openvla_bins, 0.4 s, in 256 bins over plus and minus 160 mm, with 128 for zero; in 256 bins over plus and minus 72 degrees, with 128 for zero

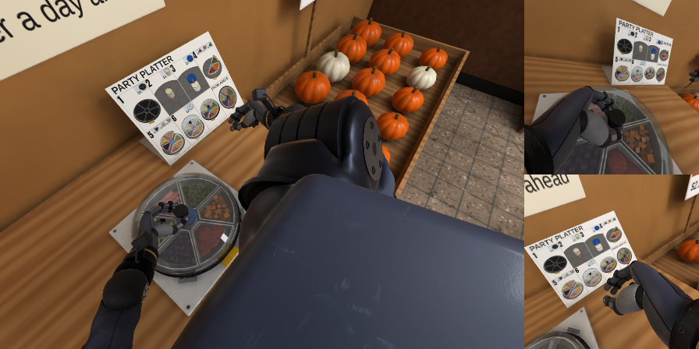R -85 -151 664, -77 37 53, -4 -85 52, 7, tips 15 36 124, 24 58 125, 6 58 125, -10 40 66, -21 39 59. L -229 109 605, 51 -20 83, 76 55 -34, 32, tips 17 -23 124, 25 -73 126, 6 -66 125, -10 -43 56, -22 -42 51. Base. Head -68 58. Camera 1529, 0 -52 -85

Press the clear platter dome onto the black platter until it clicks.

128 128 128 128 128 128 17 128 128 128 128 128 128 128 128 128 128 128 128 128 128 128 128 127 128 128 128 128 144 127 134 128 127 120 127 128 116 127 128 130 132 128 129 132 128 128 128 128 128
